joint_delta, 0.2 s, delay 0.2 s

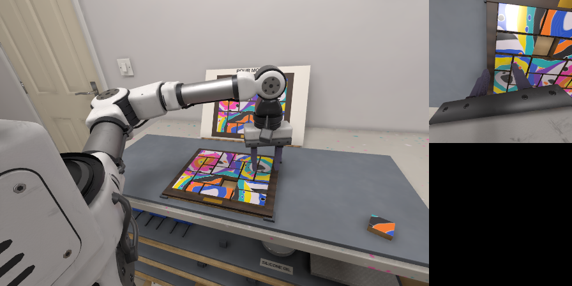R joints -40 99 81 115 78 95 85, 651 -141 67, 0 1 -100, -32 95 1, 48. Torso joints 571. Base. Camera 194 -193 389, 81 35 -47, 35 -93 -9

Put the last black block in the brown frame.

R669533527473480469126500 B500500500
